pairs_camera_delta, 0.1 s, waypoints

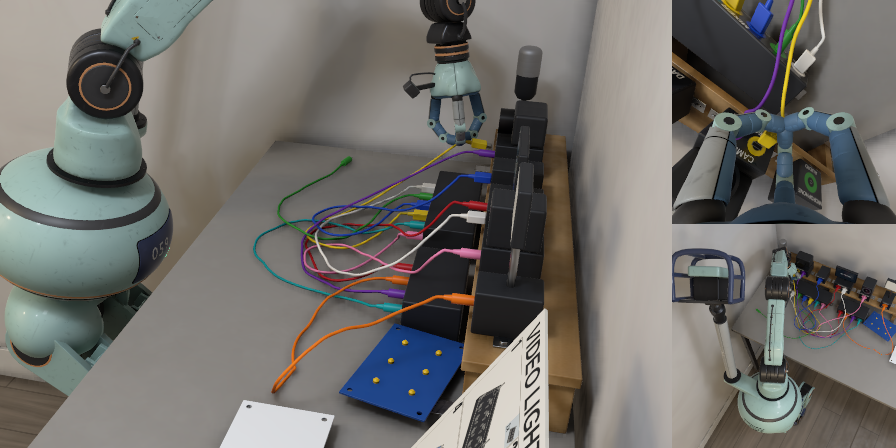R 222 -142 1502, 13 95 28, 6 -29 95, 0, tips 0 -5 133, 7 3 133, -5 4 132. Base. Camera 652, 3 -89 -45

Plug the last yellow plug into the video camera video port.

position x=+3 y=-1 z=-2 rotation rx=-0.9 ry=+1.1 rz=+0.6 grip=+37 thumb thumb_x=+0 thumb_y=+26 thumb_z=-29 index index_x=-32 index_y=-18 index_z=-47 middle middle_x=+31 middle_y=-19 middle_z=-45 | base forward=+0 left=+0 turn_left=+0.0
